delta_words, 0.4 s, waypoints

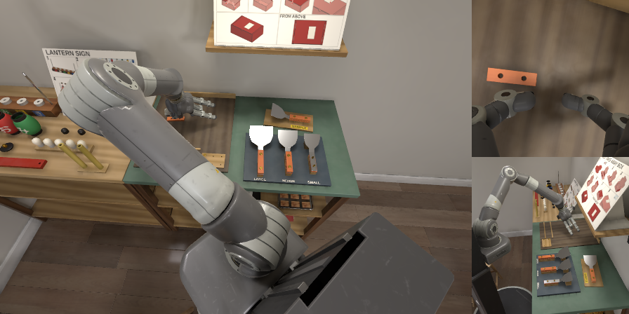R -227 717 723, 2 93 37, 99 -7 11, 34, tips 0 -32 156, 30 125 157, 0 25 160, -30 125 157. Base. Head -40 56. Camera 771, 0 83 56, 100 0 0

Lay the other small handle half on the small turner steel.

R left 20 up 2 away 6 tipnear 5 ccw 20 tipright 1 close 11t500507501i500500501m500495499r500500500 B500500500
